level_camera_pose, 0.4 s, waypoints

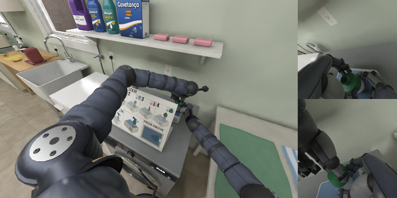R 205 544 522, -56 45 70, 78 0 63, 33, tips 16 21 124, 24 68 125, 6 69 125, -10 43 56, -22 42 51. L 199 505 527, 0 100 0, 15 0 -99, 40, tips 16 -19 124, 24 -74 125, 6 -74 125, -9 -40 61, -21 -40 55. Base. Head 42 42. Camera 650, 0 67 74, 100 0 0
R551636381444545570578500563033t500500500i500500500m500500500r500500500l500500500 L550626382500600500515500401040t500500500i500500500m500500500r500500500l500500500 B500500500 E500500

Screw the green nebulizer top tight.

R551637381444545569578500563018t500528491i498484496m500487496l501499501 L550626382500600499439499421025t502475494i498513498m500512496r500499495l500499497
